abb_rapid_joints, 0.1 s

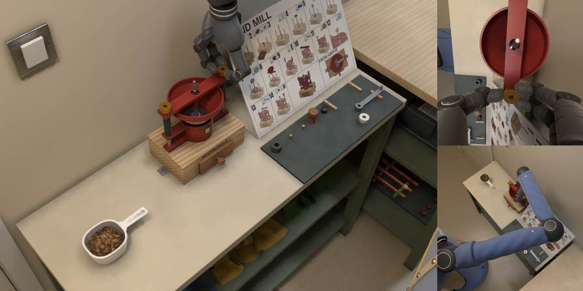R joints 110 43 -116 107 -75 10 166, 744 -278 216, 0 -1 -100, 97 -24 0, 17, tips 0 -21 158, 15 17 160, -15 18 160. Torso joints 710. Base. Camera 243 515 1095, 34 -53 -78, -84 -55 0
MoveAbsJ [109.7,43.4,-116.1,107.1,-74.7,9.6,165.8], vmax, fine, tool0;
g_MoveTo 16.7;
Set_thumb [0.0,-21.4,158.4];
Set_index [15.2,17.1,159.8];
Set_middle [-15.2,18.3,160.4];
Set_torso [710.2];
Set_base [0.0,0.0,0.0];

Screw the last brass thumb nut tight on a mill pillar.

MoveAbsJ [109.8,43.4,-116.2,107.3,-74.6,9.6,162.0], vmax, fine, tool0;
g_MoveTo 19.7;
Set_thumb [0.0,-23.5,158.4];
Set_index [15.2,19.1,159.8];
Set_middle [-15.2,20.3,160.3];
Set_base [0.1,0.0,0.0];
